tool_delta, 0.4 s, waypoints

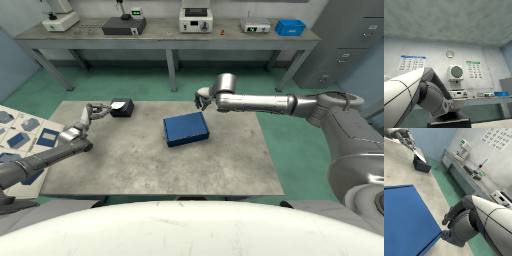R 52 529 494, 0 100 0, -63 0 77, 11, tips 16 37 134, 26 64 136, 7 64 135, -11 43 72. L -478 552 506, 65 39 65, 15 77 -62, 0, tips 17 -42 133, 18 -54 135, 7 -49 68, -11 -47 60. Base. Head 0 56. Camera 677, 0 83 56, 100 0 0

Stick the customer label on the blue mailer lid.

R500500500500500500501t500499500i500500500m500500500r500500500 L555456491501499500500t500495499i501507498m500500501r500501501 B500500500
